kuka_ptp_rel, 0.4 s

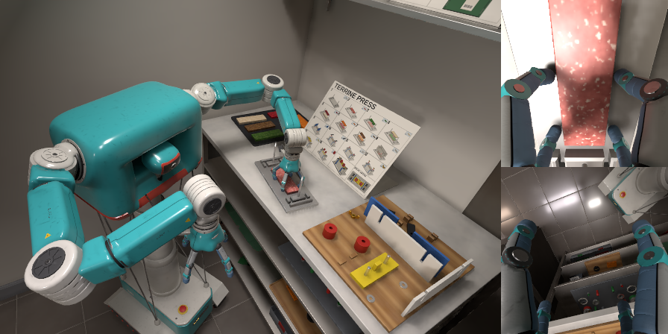R joints 78 46 -52 100 90 -107 -21, 454 -167 182, 0 0 -100, 0 100 0, 126, tips 0 -73 123, 72 0 123, 0 72 123, -72 0 123. L joints 53 80 -62 113 -95 78 145, 403 384 27, 0 0 -100, -19 98 0, 88, tips 0 51 123, 51 0 123, 0 -51 123, -51 0 123. Torso joints 439. Base. Camera 763 -498 831, -41 67 -62, 82 56 6

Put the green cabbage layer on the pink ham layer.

L: PTP_REL {A1 1.23, A2 1.02, A3 0.97, A4 0.78, A5 1.69, A6 1.54, A7 0.01}
L: GRIP(89.2)
